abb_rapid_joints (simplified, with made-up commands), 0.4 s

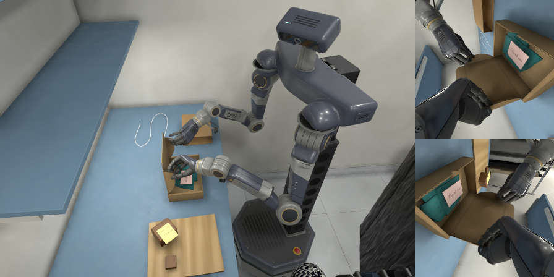R joints 50 11 -57 115 21 -55 -81, 540 -153 160, 82 -29 -50, 34 94 0, 0, tips 15 37 124, 22 49 125, 5 53 125, -12 57 121, -28 50 109. L joints 39 29 -62 103 36 -48 -80, 572 53 161, 87 3 -49, -3 100 0, 0, tips 15 -38 124, 21 -51 125, 4 -52 125, -12 -55 121, -27 -50 109. Torso joints 633. Base. Camera 576 809 1026, -15 -73 -67, -97 23 -3
T_ROB_R: MoveAbsJ [49.9,10.7,-56.6,115.3,21.3,-55.0,-80.9], v10, fine, tool0;
T_ROB_R: g_MoveTo 0.0;
T_ROB_R: Set_thumb [15.4,36.8,124.0];
T_ROB_R: Set_index [21.8,49.5,125.3];
T_ROB_R: Set_middle [4.6,53.5,125.1];
T_ROB_R: Set_ring [-11.8,56.8,121.0];
T_ROB_R: Set_little [-28.0,49.8,109.4];
T_ROB_L: MoveAbsJ [38.9,28.7,-61.8,103.0,36.2,-48.4,-79.6], v10, fine, tool0;
T_ROB_L: g_MoveTo 0.0;
T_ROB_L: Set_thumb [15.0,-37.6,124.1];
T_ROB_L: Set_index [21.5,-50.7,124.9];
T_ROB_L: Set_middle [3.5,-52.4,124.5];
T_ROB_L: Set_ring [-11.9,-54.9,120.6];
T_ROB_L: Set_little [-27.4,-50.4,109.3];
Set_torso [633.4];
Set_base [0.0,0.0,0.0];

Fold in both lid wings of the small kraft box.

T_ROB_R: MoveAbsJ [56.4,13.5,-55.8,112.9,40.8,-58.9,-96.9], v80, fine, tool0;
T_ROB_R: g_MoveTo 4.9;
T_ROB_R: Set_thumb [15.2,33.3,124.4];
T_ROB_R: Set_index [21.6,52.7,125.4];
T_ROB_R: Set_middle [4.6,56.9,125.2];
T_ROB_R: Set_ring [-11.7,59.8,120.9];
T_ROB_R: Set_little [-28.1,53.1,109.4];
T_ROB_L: MoveAbsJ [45.1,34.6,-65.4,99.2,57.1,-48.4,-95.2], v80, fine, tool0;
T_ROB_L: g_MoveTo 3.8;
T_ROB_L: Set_thumb [15.3,-34.2,124.4];
T_ROB_L: Set_index [21.4,-53.6,124.9];
T_ROB_L: Set_middle [3.3,-55.5,124.7];
T_ROB_L: Set_ring [-11.9,-58.0,120.6];
T_ROB_L: Set_little [-27.4,-53.4,109.3];
Set_base [-0.2,-0.1,0.0];
